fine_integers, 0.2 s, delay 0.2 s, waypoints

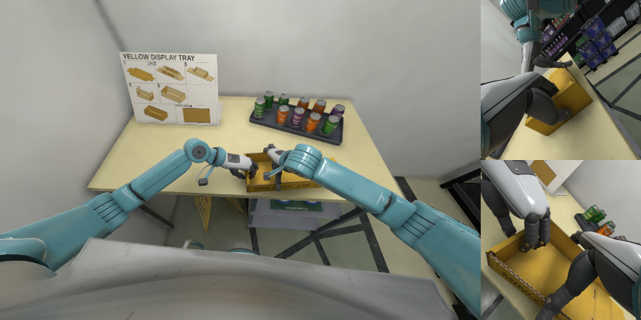R 437 -75 894, -6 4 -100, 97 25 -5, 96, tips 14 -36 106, 21 129 107, 4 130 109. L 411 12 885, 5 -29 -96, -18 94 -29, 11, tips 15 -33 124, 21 -58 124, 4 -60 123. Base. Camera 117 8 1418, 56 6 -83, 10 -99 0
43712,-7505,89436,-18846,-24294,92,9600,1356,-3642,10593,2076,12935,10697,409,13024,10861,41086,1195,88455,-2891,30705,-4567,1124,1526,-3299,12376,2086,-5840,12375,420,-6006,12328,0,0,0

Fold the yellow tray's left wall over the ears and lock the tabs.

43616,-7417,89083,-18842,-24337,51,9600,1658,-3430,10811,2182,12754,10791,402,13025,10866,41156,730,87688,-2908,31271,-768,1782,1526,-2999,12376,2077,-6460,12572,420,-6506,12428,1,-50,0
